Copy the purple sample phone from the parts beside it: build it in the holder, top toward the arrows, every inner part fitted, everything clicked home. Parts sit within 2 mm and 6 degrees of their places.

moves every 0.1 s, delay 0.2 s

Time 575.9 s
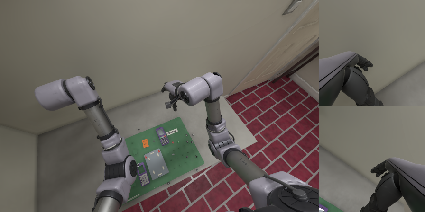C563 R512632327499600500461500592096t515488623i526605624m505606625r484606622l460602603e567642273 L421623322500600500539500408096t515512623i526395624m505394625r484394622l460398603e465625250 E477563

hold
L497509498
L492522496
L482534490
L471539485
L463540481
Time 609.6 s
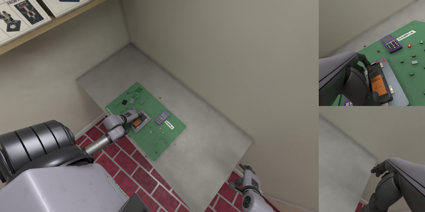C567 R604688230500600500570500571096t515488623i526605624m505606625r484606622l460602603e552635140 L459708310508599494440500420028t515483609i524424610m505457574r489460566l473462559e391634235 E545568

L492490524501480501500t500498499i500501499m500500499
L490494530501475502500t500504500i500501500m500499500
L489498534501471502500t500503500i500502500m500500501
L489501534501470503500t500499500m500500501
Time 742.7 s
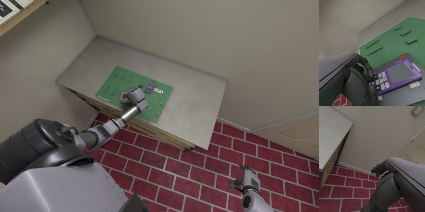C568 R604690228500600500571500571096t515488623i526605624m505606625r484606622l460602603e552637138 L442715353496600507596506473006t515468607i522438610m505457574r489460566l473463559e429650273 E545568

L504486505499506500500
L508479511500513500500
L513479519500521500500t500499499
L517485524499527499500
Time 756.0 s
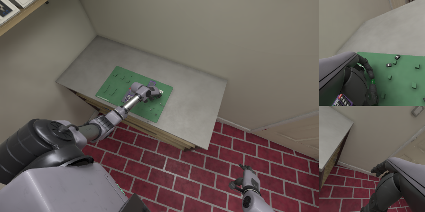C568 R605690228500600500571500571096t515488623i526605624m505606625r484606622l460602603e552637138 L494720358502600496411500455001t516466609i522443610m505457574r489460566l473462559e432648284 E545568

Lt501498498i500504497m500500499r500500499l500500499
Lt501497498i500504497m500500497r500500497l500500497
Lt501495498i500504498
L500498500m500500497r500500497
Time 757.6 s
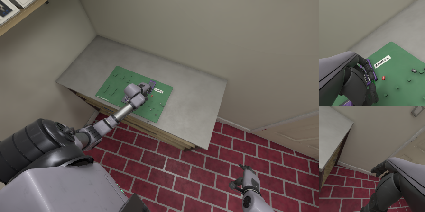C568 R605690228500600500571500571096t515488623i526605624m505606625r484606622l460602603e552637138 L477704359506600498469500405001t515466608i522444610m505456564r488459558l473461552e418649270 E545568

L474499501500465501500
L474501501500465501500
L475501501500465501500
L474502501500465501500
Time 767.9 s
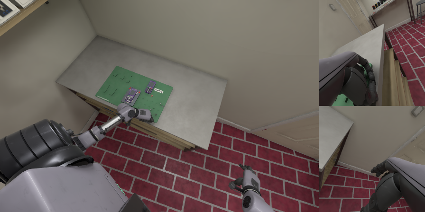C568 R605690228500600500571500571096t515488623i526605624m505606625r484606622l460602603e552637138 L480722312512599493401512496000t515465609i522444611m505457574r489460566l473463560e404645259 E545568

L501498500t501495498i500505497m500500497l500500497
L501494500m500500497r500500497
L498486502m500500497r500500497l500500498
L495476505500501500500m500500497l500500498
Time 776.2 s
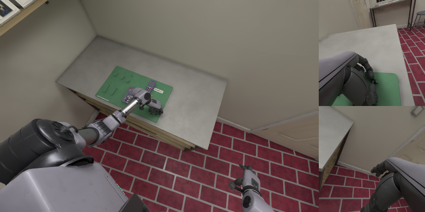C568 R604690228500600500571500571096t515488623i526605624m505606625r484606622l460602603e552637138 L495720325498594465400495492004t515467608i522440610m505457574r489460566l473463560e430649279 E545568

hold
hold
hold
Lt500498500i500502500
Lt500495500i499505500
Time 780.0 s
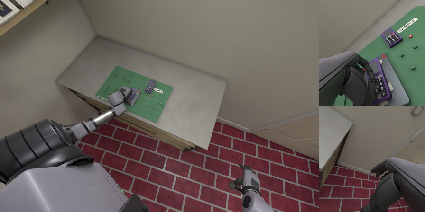C568 R605690228500600500571500571096t515488623i526605624m505606625r484606622l460602603e552637138 L443714359491599509472506404000t516463608i522446610m505456564r488458557l472461552e397640268 E545568

L500502500t500498500i500502499m500500501r500500501l500500501
L500503500m500500502r500500502l500500502
L500503500m500501503
hold
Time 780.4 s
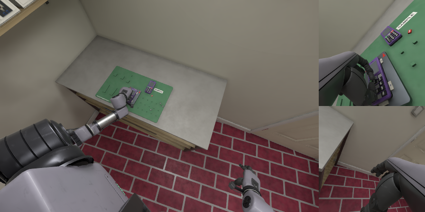C568 R604690228500600500571500571096t515488623i526605624m505606625r484606622l460602603e552637138 L443714359483597515471509405000t515463608i522446610m505456565r488458558l473461552e400643265 E545568

hold
hold
Lt500499500i500501500
Lt500501500i500499500m500500499
hold
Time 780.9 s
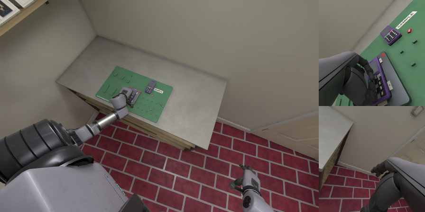C568 R605690228500600500571500571096t515488623i526605624m505606625r484606622l460602603e552637138 L443714359483597515471509405000t515463608i522446610m505457568r488458559l473461554e400643265 E545568

Lt500502500i500498500
Lt500502500i500498500
Lt500503500i500496500
Lt500502500
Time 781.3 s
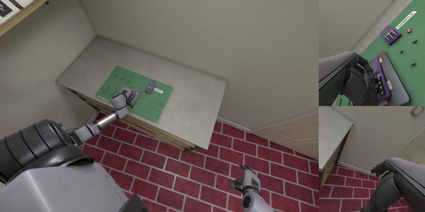C568 R604690228500600500571500571096t515488623i526605624m505606625r484606622l460602603e552637138 L443715359483597515471509405000t515465609i522444609m505457567r488458559l473461554e400643265 E545568

Li500496501
Li500499500
L500499500
L500496500
L500494501499500498500
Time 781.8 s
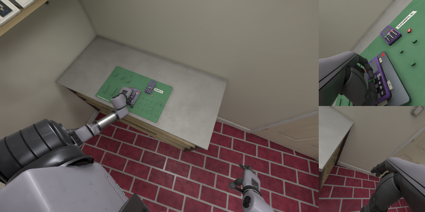C568 R605690228500600500571500571096t515488623i526605624m505606625r484606622l460602603e552637138 L443715359483597515471509405003t515466608i522441609m505457567r488458559l473461554e400643265 E545568

L502496506495500487500i500499500m500500503r500501502l500501502
L505499511492501477500m500500505r500501504l500501503
L503501510494501482500m500500506r500501505l500501504
L501504504498500492500r500501504l500501503
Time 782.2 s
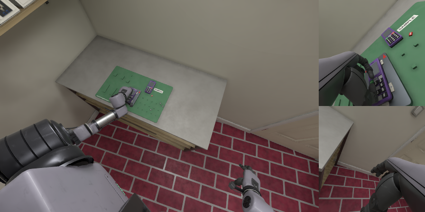C568 R605690228500600500571500571096t515488623i526605624m505606625r484606622l460602603e552637138 L444713360495599510472508404003t515467608i522441609m505457568r488459560l473461555e395639270 E545568

L502508499m500500503l500501502
L501509499r500500502l500500502
Lt501500501r500500501l500500501
L500505500
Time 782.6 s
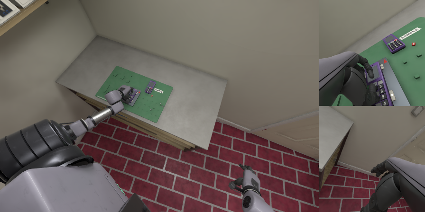C568 R604690228500600500571500571096t515488623i526605624m505606625r484606622l460602603e552637138 L446715362507600507472508404003t515467607i522440609m505457574r489460565l473463559e395639271 E545568

hold
hold
L500499499t501499502
L500491499t501499503
L500475500
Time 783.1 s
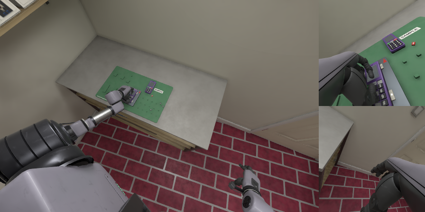C568 R605690228500600500571500571096t515488623i526605624m505606625r484606622l460602603e552637138 L446715362507600506472508404003t515466608i522440609m505457574r489460566l473462559e395639271 E545568

L500464501t499500500
L500473501
hold
L501499499
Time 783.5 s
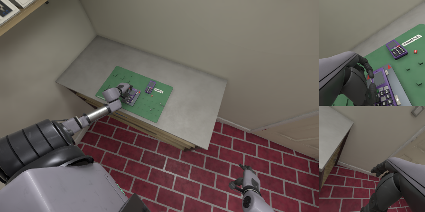C568 R604690228500600500571500571096t515488623i526605624m505606625r484606622l460602603e552637138 L445704362507600507472509404003t515466609i522440609m505457574r489460566l473462559e388633273 E545568

hold
hold
B497504496
B492511487
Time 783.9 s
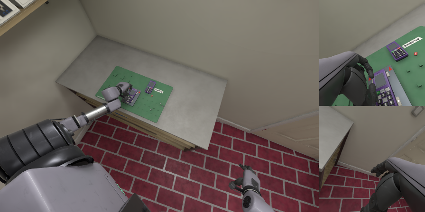C568 R604690228500600500571500571096t515488623i526605624m505606625r484606622l460602603e552637138 L445703362507600507472508404003t515466609i522440609m505457574r489460566l473462559e387632274 E545568

B486519478
B480526469
B475533461
B471539454
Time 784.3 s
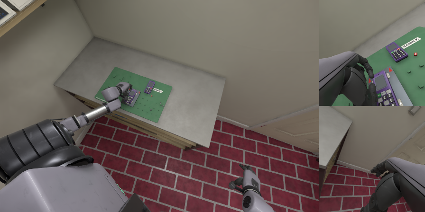C568 R602689225500600500571500570096t515488623i526605624m505606625r484606622l460602603e548636136 L445702361507600507471508405003t515466609i522440609m505457574r489460566l473462559e385631274 E545568

B467545447
B465549443
B462554438
B460556435
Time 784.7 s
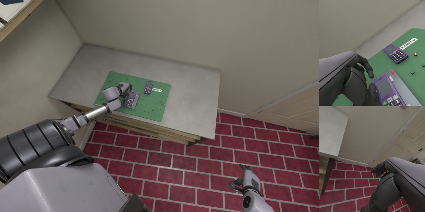C568 R591692219500600500574500567096t515488623i526605624m505606625r484606622l460602603e534639132 L440706361507600506467508406003t515466609i522440609m505457574r489460566l473462559e377635277 E545568

B459558432
B460557433
B461556435
B463553438
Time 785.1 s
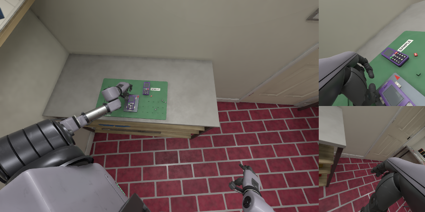C568 R595685220499600500573500568096t515488623i526605624m505606625r484606622l460602603e539632133 L441699361507600506469508405003t515466609i522440609m505457574r489460566l473462559e380628275 E545568

B464550441
B467546446
L501500500 B470541452
B474535459
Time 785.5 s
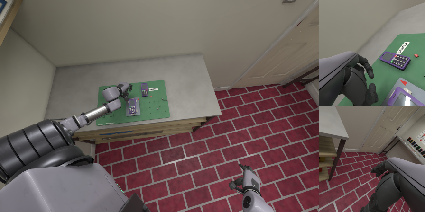C568 R602687223499600500574500567096t515488623i526605624m505606625r484606622l460602603e545634136 L449701364507600506468508406003t515466609i522440609m505457574r489460566l473462559e387630279 E545568

B480526469
B486519477
B491512485
hold
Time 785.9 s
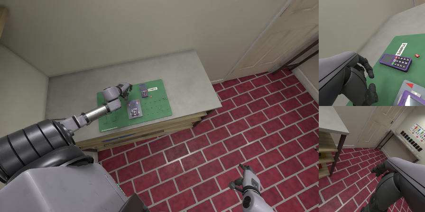C567 R601689227500600500571500570096t515488623i526605624m505606625r484606622l460602603e549635137 L443702362507600507472508404003t515466609i522440609m505457574r489460566l473462559e385631274 E545568

hold
hold
hold
hold
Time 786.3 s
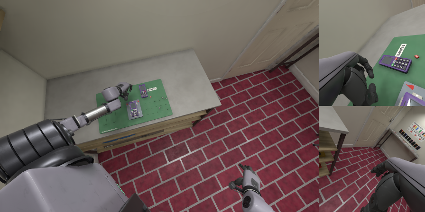C568 R605689225500600500571500571096t515488623i526605624m505606625r484606622l460602603e553636135 L446703359507600507472508404003t515466609i522440609m505457574r489460566l473462559e388632271 E545568

hold
L503500500
L513501499500499500500
L527502499499497500500
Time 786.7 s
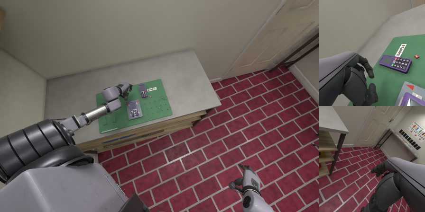C568 R605689225500600500571500571096t515488623i526605624m505606625r484606622l460602603e553636135 L446703359507600507472508404003t515466609i522440609m505457574r489460566l473462559e388632271 E545568

L542502498498495500500
L550502497498495501500
L555502497498494501500
L558501497498494501500
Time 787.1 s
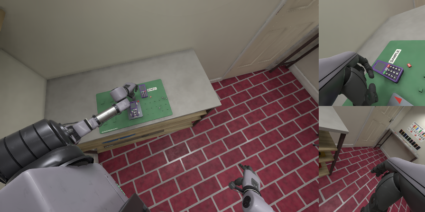C568 R605689225500600500571500571096t515488623i526605624m505606625r484606622l460602603e553636135 L459703358507600505477507403003t515466609i522440609m505457574r489460566l473462559e399640268 E545568

L559501497498494500500
L560503497498494500500
L560505497498493500500
L557505497498493501500
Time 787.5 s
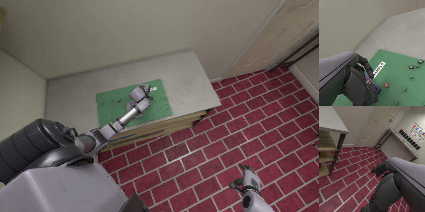C568 R605689225500600500571500571096t515488623i526605624m505606625r484606622l460602603e553636135 L484704356506600503486503401003t515466609i522440609m505457574r489460566l473462559e426650265 E545568

L551507497499495501500
L544509497499496500500
L530513498499497500500
L520515499499497500500
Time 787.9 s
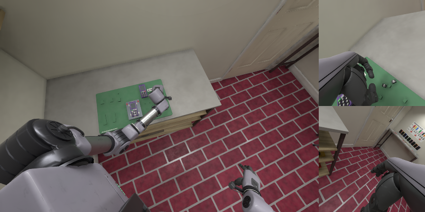C568 R605689225500600500571500571096t515488623i526605624m505606625r484606622l460602603e553636135 L509708355505600500495501400003t515466609i522440609m505457574r489460566l473462559e457650265 E545568

L509512500
L503507500
L500503500
hold
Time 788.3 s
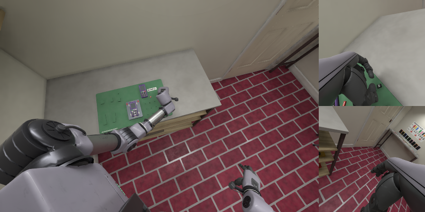C568 R605689225500600500571500571096t515488623i526605624m505606625r484606622l460602603e553636135 L515712355505600499498500400003t515466609i522440609m505457574r489460566l473462559e462648267 E545568

hold
L499509500501501499500
L499517500501502499500
L499519499
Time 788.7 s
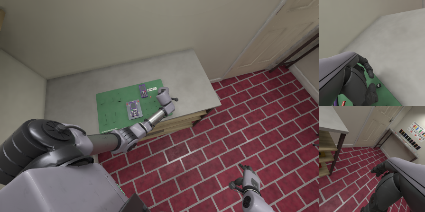C568 R605689225500600500571500571096t515488623i526605624m505606625r484606622l460602603e553636135 L515714355505600500497500400003t515466609i522440609m505457574r489460566l473462559e462648267 E545568

L501512500
L500507500
hold
hold
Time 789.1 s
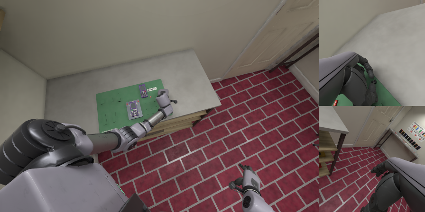C568 R605689225500600500571500571096t515488623i526605624m505606625r484606622l460602603e553636135 L515720354506600500496501400003t515466609i522440609m505457574r489460566l473462559e463648268 E545568

hold
Lt501498499i500501500
Lt501495499i500504500
hold
Lt500496500i500505500
Li500505500
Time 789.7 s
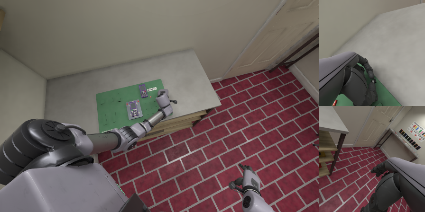C568 R605689225500600500571500571096t515488623i526605624m505606625r484606622l460602603e553636135 L514720354506600500496501400000t516463608i522443609m505457574r489460566l473462559e463648268 E545568

Lt500501500i500501500
Lt501498498i500502498m500500498r500500498l500500499
Li500502497m500500497r500500497l500500497
L500499500t501496498i500504498m500500497
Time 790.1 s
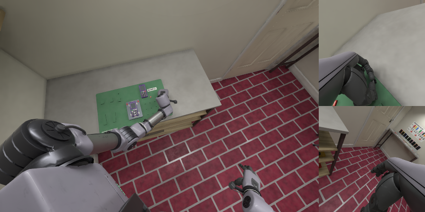C568 R605689225500600500571500571096t515488623i526605624m505606625r484606622l460602603e553636135 L514720354506600500496501400000t516463608i522445610m505457574r489460566l473463559e463648268 E545568

L500495500m500500497r500500497
L500490500500501500500m500500497r500500497l500500498
L496483498500506500500m500500497l500500498
L491476495500513500500m500500497r500500497l500500498
